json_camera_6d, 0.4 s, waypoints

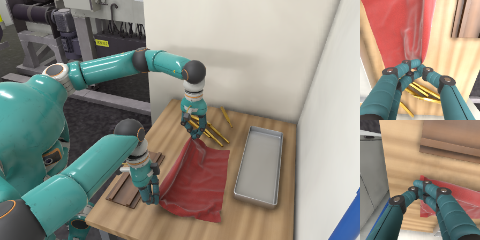R -79 227 767, 18 83 53, 13 -55 82, 0, tips 0 7 141, 12 -5 144, -12 -5 144. L 48 45 951, 2 81 58, -92 -21 32, 0, tips 0 2 145, 12 -7 147, -12 -1 145. Base. Camera 1583, 1 -80 -60
{"right": {"position": [-0.079, 0.227, 0.767], "rotation": [-0.975, 0.076, 0.211, 0.134, -0.554, 0.822], "gripper": 0.000, "thumb": [0.000, 0.007, 0.141], "index": [0.012, -0.005, 0.144], "middle": [-0.012, -0.005, 0.144]}, "left": {"position": [0.048, 0.045, 0.951], "rotation": [-0.383, 0.547, -0.745, -0.923, -0.208, 0.323], "gripper": 0.000, "thumb": [0.000, 0.002, 0.145], "index": [0.012, -0.007, 0.147], "middle": [-0.012, -0.001, 0.145]}, "base": [0.000, 0.000, 0.000]}

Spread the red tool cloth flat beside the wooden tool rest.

{"right": {"position": [-0.074, 0.240, 0.774], "rotation": [-0.974, 0.078, 0.212, 0.135, -0.551, 0.824], "gripper": 0.000, "thumb": [0.000, 0.019, 0.133], "index": [0.012, -0.019, 0.136], "middle": [-0.012, -0.016, 0.136]}, "left": {"position": [0.053, 0.073, 0.971], "rotation": [-0.383, 0.546, -0.745, -0.924, -0.209, 0.321], "gripper": 0.000, "thumb": [0.000, -0.023, 0.129], "index": [0.012, 0.014, 0.136], "middle": [-0.012, 0.015, 0.136]}, "base": [0.000, 0.000, 0.000]}
